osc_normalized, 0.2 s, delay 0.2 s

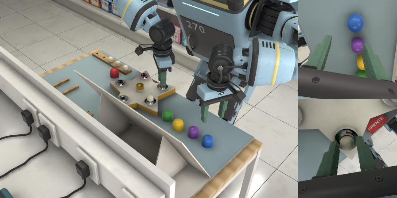R 358 -6 74, -1 1 -100, -57 -82 -1, 29. L 432 283 118, 0 0 -100, 92 -39 1, 51. Base. Camera 1117 694 809, -55 -56 -62, -71 71 -1

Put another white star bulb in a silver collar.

[-0.002, -0.300, 0.034, 0.008, -0.014, 0.468, 0.44, 0.000, 0.000, 0.000, 0.000, 0.000, 0.000, 0.07, 0.000, 0.000, 0.000]
